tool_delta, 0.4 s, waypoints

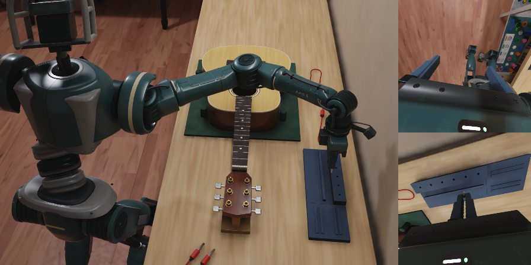R 354 1011 1050, 1 100 -1, -11 0 -99, 6. L -590 775 1560, 0 100 0, 96 0 -28, 110. Base. Camera 1119, -2 65 76, 100 2 0

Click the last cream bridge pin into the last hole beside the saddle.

R428372462500499500494 L500500500500500500500 B500500500
